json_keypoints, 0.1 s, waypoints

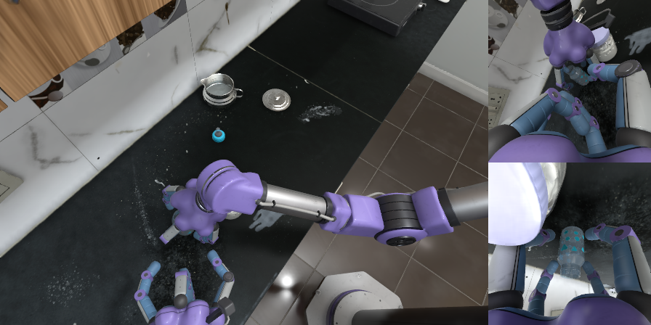R 794 -183 918, 42 2 -91, 49 84 25, 86, tips 0 -52 179, 54 0 179, 0 54 179, -50 0 179. L 751 -59 1022, 29 -87 -39, -95 -32 0, 100, tips 0 60 179, -27 0 110, 0 -60 179, 15 0 139. Camera 636 23 1671, 3 -47 -88, -99 -12 4
{"right": {"points": [744.3, -185.3, 1027.3, 768.3, -226.9, 905.2, 820.5, -138.3, 931.4], "thumb": [0.0, -51.6, 179.0], "index": [53.9, 0.0, 178.9], "middle": [0.3, 54.1, 178.8], "ring": [-49.9, 0.0, 179.0]}, "left": {"points": [715.7, 45.8, 1069.5, 694.2, -77.9, 1022.2, 807.7, -39.6, 1022.1], "thumb": [0.0, 59.7, 178.7], "index": [-26.9, 0.0, 110.2], "middle": [0.0, -59.6, 178.7], "ring": [14.6, 0.0, 139.4]}}

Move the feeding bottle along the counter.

{"right": {"points": [744.9, -185.4, 1027.5, 753.2, -252.4, 897.9, 835.5, -113.1, 938.5], "thumb": [0.0, -85.1, 178.5], "index": [85.0, 0.0, 178.8], "middle": [0.3, 85.4, 178.8], "ring": [-82.2, 0.0, 179.0]}, "left": {"points": [715.5, 45.3, 1070.8, 693.8, -78.4, 1023.1, 807.9, -38.9, 1021.6], "thumb": [0.0, 59.9, 178.7], "index": [-26.1, 0.0, 113.9], "middle": [0.0, -59.6, 178.6], "ring": [21.8, 0.0, 127.3]}}
